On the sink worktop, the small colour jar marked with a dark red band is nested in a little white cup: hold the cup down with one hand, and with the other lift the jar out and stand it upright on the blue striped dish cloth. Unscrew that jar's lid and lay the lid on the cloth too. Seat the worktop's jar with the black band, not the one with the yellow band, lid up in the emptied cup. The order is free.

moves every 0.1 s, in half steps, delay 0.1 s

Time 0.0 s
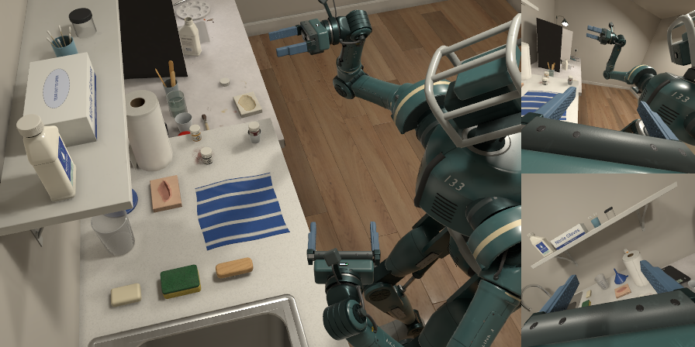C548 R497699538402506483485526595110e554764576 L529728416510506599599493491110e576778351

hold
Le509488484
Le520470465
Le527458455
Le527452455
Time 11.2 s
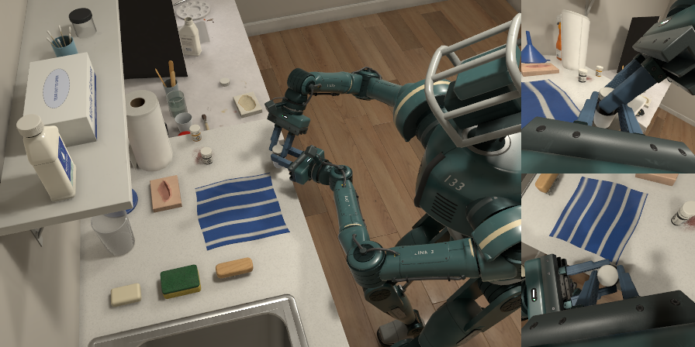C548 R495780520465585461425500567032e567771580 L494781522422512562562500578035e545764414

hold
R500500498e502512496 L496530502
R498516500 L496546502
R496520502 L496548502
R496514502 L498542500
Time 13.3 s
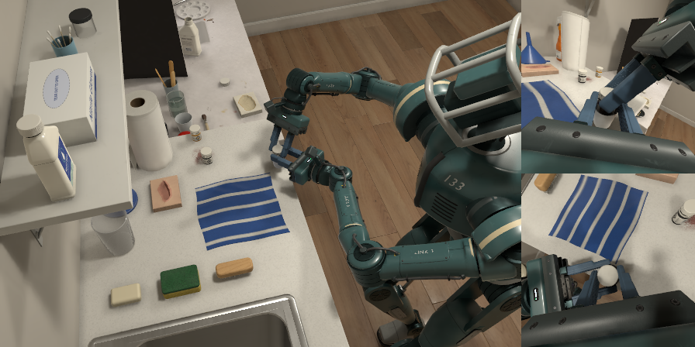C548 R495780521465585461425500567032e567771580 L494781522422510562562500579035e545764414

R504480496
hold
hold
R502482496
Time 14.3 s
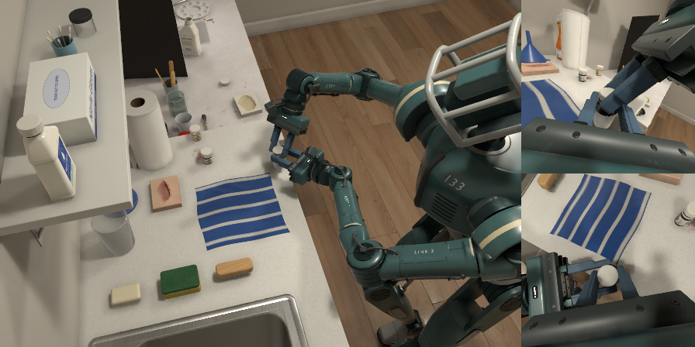C548 R495782520467585459422501563032e568773580 L494784522422512561562501579035e546765415

R498516502498486502500e506518494 L500540500
R498512502498490504500e506516494 L500538500
R498504502500494502500 L500534500
R500496502500496502500 L502532498
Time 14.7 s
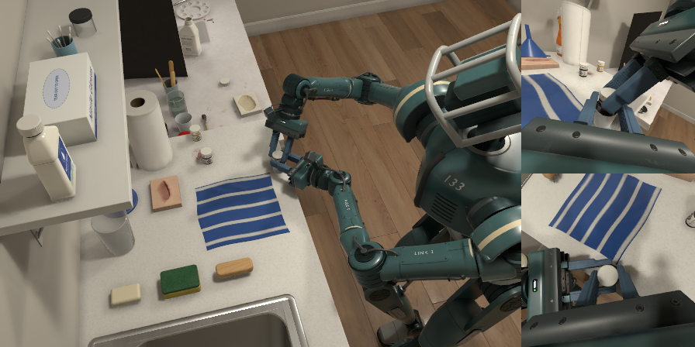C548 R495787521470585456418501557032e568775579 L494788522422512561561501579035e547768416

R500488500 L502532498
R500484500498500502500 L502534498
R498480500498504502500
R498474500498506504500
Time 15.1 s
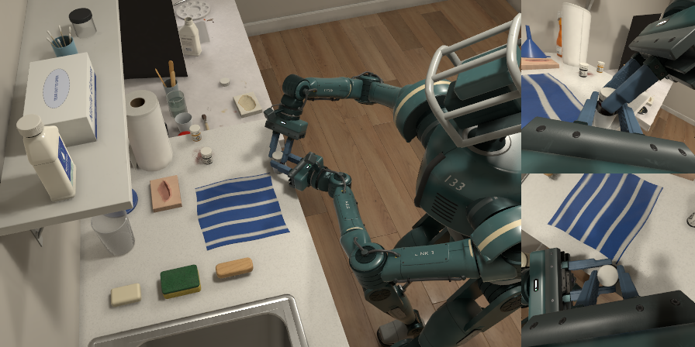C548 R495787521470585457418500557032e568775579 L494788522421510561561500579035e547769416

R498470500498508504500
R498466500496512504500
R500492502498510498500 L500532498
R498508502500510498500
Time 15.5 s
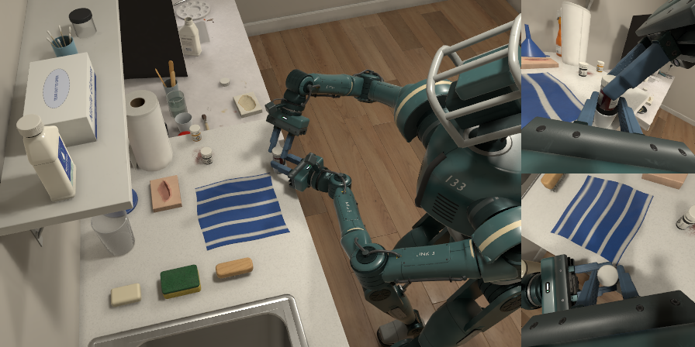C548 R495782521466584458422499563032e568774579 L494789522422510561562500579034e548769416

R498506502502510498500
R498500502500510498500
R496494502500508498500
R496496502500508500500
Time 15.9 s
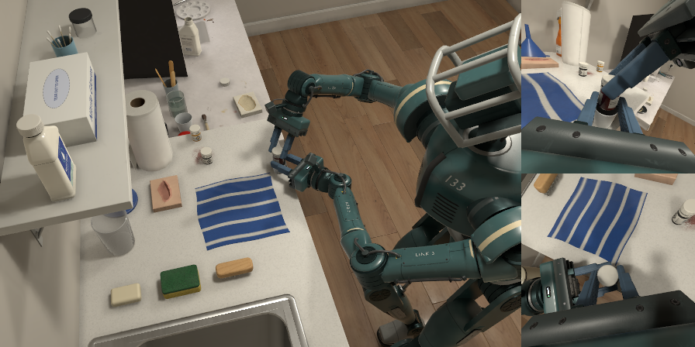C548 R495781521463584461427500568032e568773579 L494789522422510561562500579034e547769416

R498498502
hold
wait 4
R496504504
R494504504
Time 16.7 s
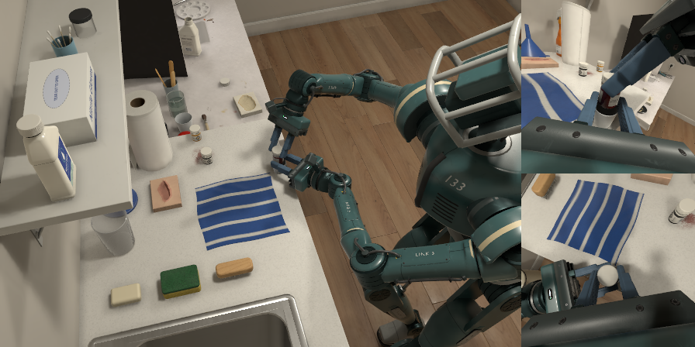C548 R495781521462584462428500570032e568773580 L494789522422510561562500579034e547769416

hold
hold
hold
R498496500500498500500 L500518498
R498490500500494500500 L500508498
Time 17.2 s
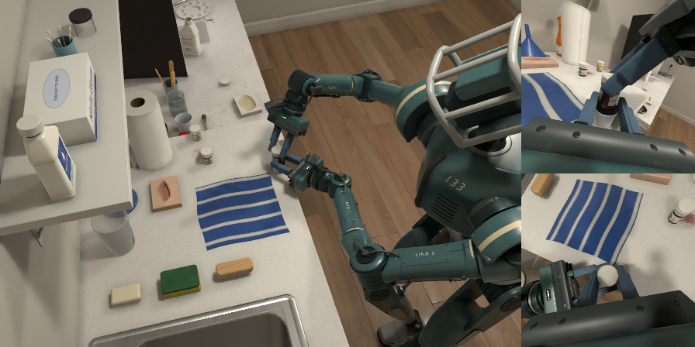C548 R494781521462584462428500570032e568773580 L494789522422510561562500579034e547769416

R500488500500492500500 L500496498
R502490498500494500500 L500484498
R502492498 L500474500
R504496496 L500474500
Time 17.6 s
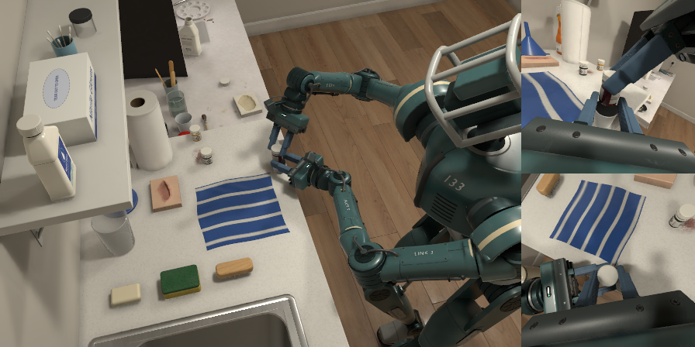C548 R494779521464584460425499567032e567772580 L494787522422513561562500579035e546767415

R504498496 L498482500
R504498496 L498490500
hold
hold
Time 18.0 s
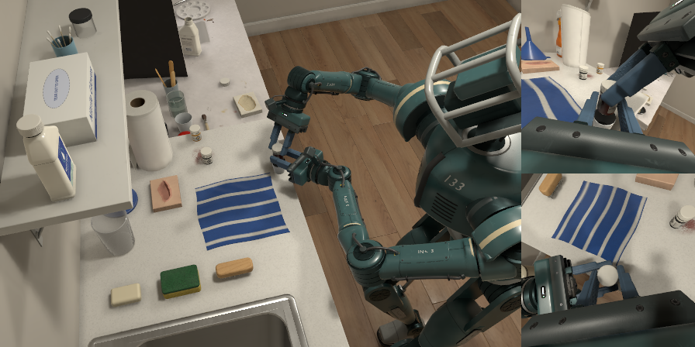C548 R495778520464584460425499566032e566772580 L494783522422514561562500579035e545764415

hold
hold
hold
R502500498
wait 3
L500500500500500500466
hold
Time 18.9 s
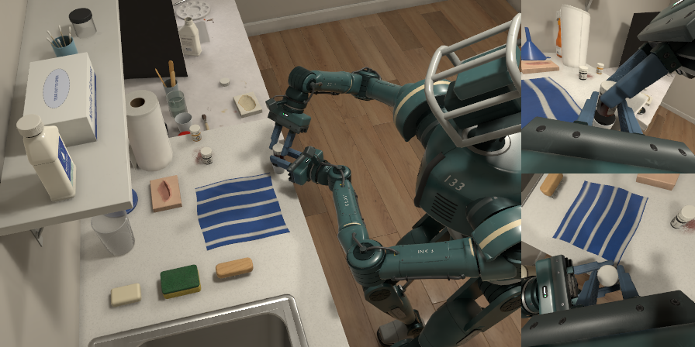C548 R495778520464584460425499566032e566772580 L494783522422514561562500579035e545764415

hold
R500500500
hold
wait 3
R500500500500500500524
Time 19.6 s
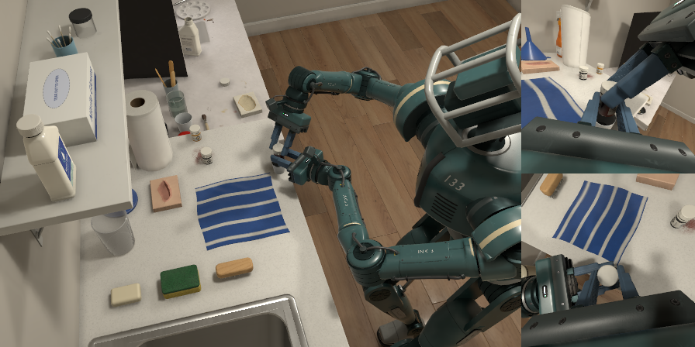C548 R495778520464584460425499566032e566771580 L494783522422514561562500579028e545764415

hold
hold
hold
hold
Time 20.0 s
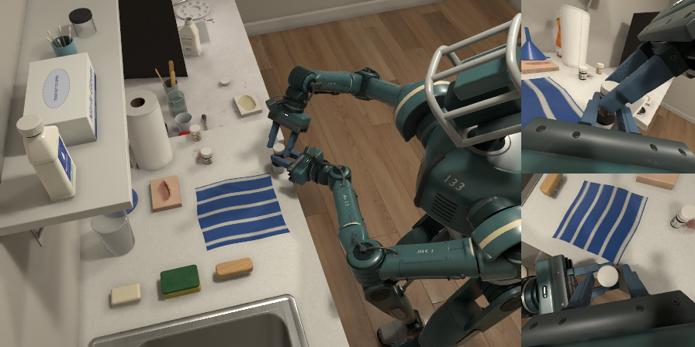C548 R495778520464584460425499566055e566771580 L494783522422514561562500579028e545764415

hold
R502492502
R506476506
R507468510498512492500
R507472510495532478500
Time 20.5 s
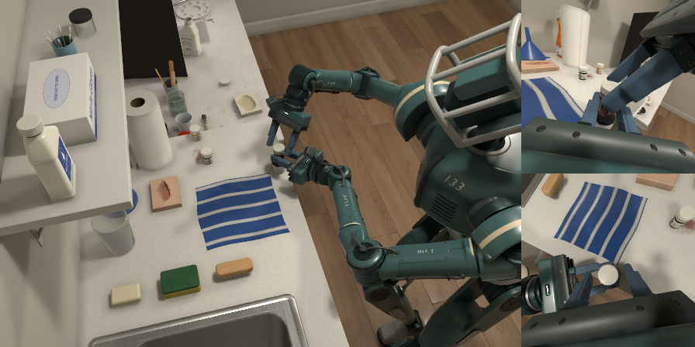C548 R496775521464585460426500567056e566769581 L494783522422514561562500579028e545764415

R504482506492556465500
R502488502488576459500e470462500
R500494500486586457500e474456502
R500498500488592457500e474462498
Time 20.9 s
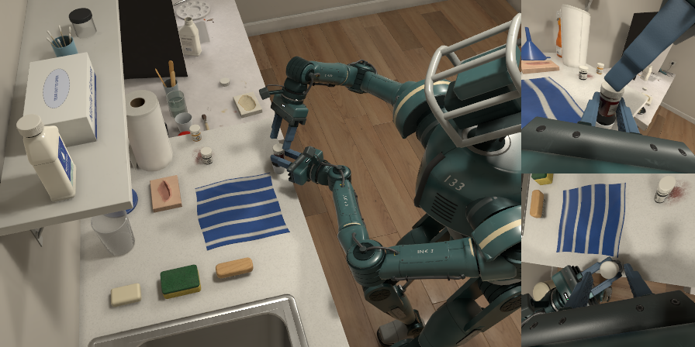C548 R497771522471590468465521591056e560761581 L494783522422514561562500579028e545764415

R498500500490596459500e470470492
R498500500492596463500e471470490
R498498500494598466500e473470490
R500498500496598468500e473468488
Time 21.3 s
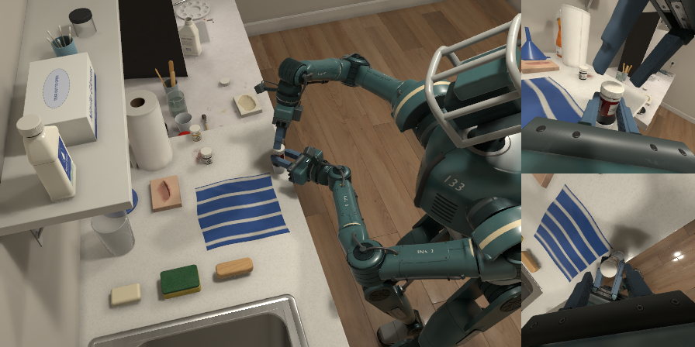C548 R497771521479595477531528591056e555756580 L494783522422514561562500579028e545764415

R500500498498598470500e475470488
R498500498502600472500e473470486
R498498498503600476500e473468484
R500498498507602478500e477466487
